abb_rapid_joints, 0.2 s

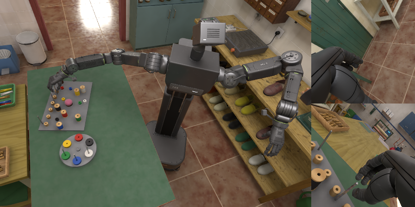R joints -48 48 66 74 69 -39 -8, 198 -799 130, 18 -20 -96, 65 -71 27, 13, tips 13 26 105, 20 53 105, 6 52 105, -8 34 55, -18 33 50. L joints 32 122 -31 126 101 -43 23, 392 410 334, 0 0 -100, -100 0 0, 81, tips 13 10 103, 18 -89 104, 3 -90 105, -11 -90 102, -24 -88 86. Torso joints 816. Base. Camera 920 -145 1156, -61 -1 -79, -18 98 12
T_ROB_R: MoveAbsJ [-48.4,47.7,66.1,73.8,68.7,-38.7,-8.2], vmax, fine, tool0;
T_ROB_R: g_MoveTo 13.4;
T_ROB_R: Set_thumb [12.5,26.4,104.7];
T_ROB_R: Set_index [20.3,52.6,105.3];
T_ROB_R: Set_middle [5.7,52.2,104.9];
T_ROB_R: Set_ring [-8.3,33.7,55.4];
T_ROB_R: Set_little [-18.0,32.6,50.2];
T_ROB_L: MoveAbsJ [31.7,122.3,-31.1,125.9,100.9,-43.3,23.4], vmax, fine, tool0;
T_ROB_L: g_MoveTo 80.6;
T_ROB_L: Set_thumb [12.6,10.4,103.3];
T_ROB_L: Set_index [17.7,-89.1,104.2];
T_ROB_L: Set_middle [3.3,-89.5,105.2];
T_ROB_L: Set_ring [-10.6,-90.1,102.1];
T_ROB_L: Set_little [-23.7,-87.9,85.7];
Set_torso [815.8];
Set_base [0.0,0.0,0.0];

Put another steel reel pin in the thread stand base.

T_ROB_R: MoveAbsJ [-48.9,50.0,69.3,63.7,73.7,-40.7,-15.5], vmax, fine, tool0;
T_ROB_R: g_MoveTo 14.1;
T_ROB_R: Set_thumb [12.1,26.8,104.7];
T_ROB_R: Set_index [20.4,53.5,106.0];
T_ROB_R: Set_ring [-8.3,33.7,55.5];
T_ROB_R: Set_little [-17.8,32.6,50.3];
T_ROB_L: MoveAbsJ [31.7,122.2,-31.1,125.9,100.9,-43.3,23.5], vmax, fine, tool0;
Set_base [-0.1,0.0,0.0];
